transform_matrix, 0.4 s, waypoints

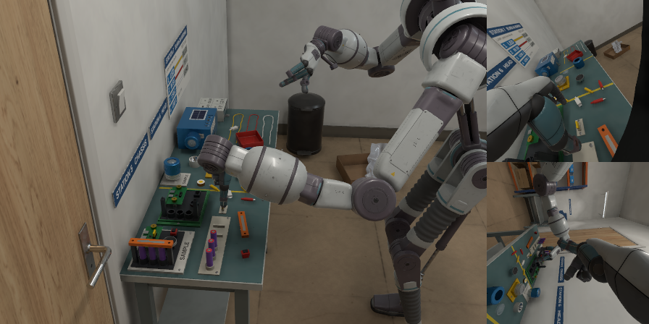R 548 -74 1103, 80 26 -55, -10 95 29, 0, tips 81 107 104, 24 70 156, 8 55 93. L 722 293 877, 1 -5 -100, -22 97 -5, 58, tips 21 -5 153, 22 -114 155, 9 -54 92. Base. Camera 504 1614 1807, 10 -85 -52, -99 -11 -1
right matrix: -0.595 -0.105 0.797 0.548 0.175 0.951 0.256 -0.074 -0.784 0.292 -0.547 1.103; gripper: 0.000; thumb: 0.081 0.107 0.104; index: 0.024 0.070 0.156; middle: 0.008 0.055 0.093
left matrix: -0.975 -0.221 0.007 0.722 -0.221 0.974 -0.054 0.293 0.005 -0.054 -0.999 0.877; gripper: 0.058; thumb: 0.021 -0.005 0.153; index: 0.022 -0.114 0.155; middle: 0.009 -0.054 0.092
base: 0.000 0.000 0.000

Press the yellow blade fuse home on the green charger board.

right matrix: -0.593 -0.105 0.799 0.549 0.180 0.949 0.259 -0.074 -0.785 0.297 -0.544 1.103; thumb: 0.035 0.051 0.096; index: 0.022 0.071 0.156
left matrix: -0.895 -0.446 0.025 0.720 -0.447 0.893 -0.060 0.293 0.004 -0.065 -0.998 0.874; gripper: 0.034; thumb: 0.024 -0.022 0.135; index: 0.023 -0.096 0.142; middle: 0.009 -0.054 0.093
